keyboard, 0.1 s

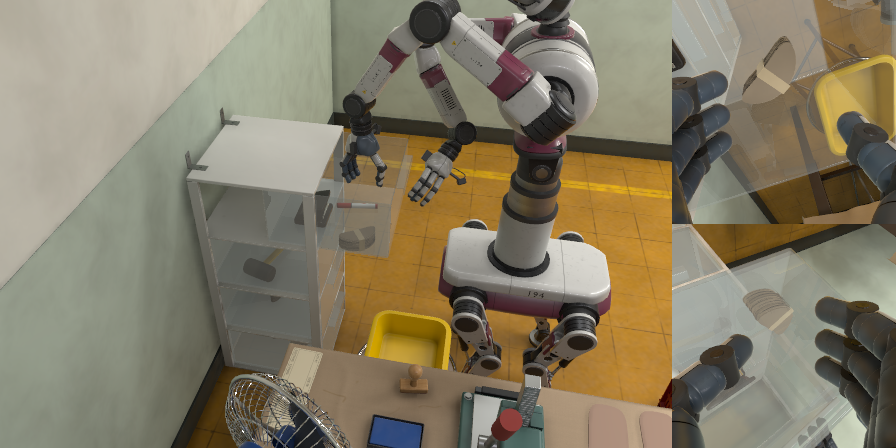R 224 1080 1460, -59 64 -49, 5 -58 -82, 42, tips 0 -30 145, 23 29 147, 0 29 147, -23 29 147. L 69 994 1439, 8 99 -9, 80 -12 -58, 73, tips 0 46 145, 23 -44 147, 0 -44 147, -23 -44 147. Camera 1882, -1 63 78, 100 2 0

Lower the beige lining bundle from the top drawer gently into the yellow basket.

L> f17 s2 k1 e2
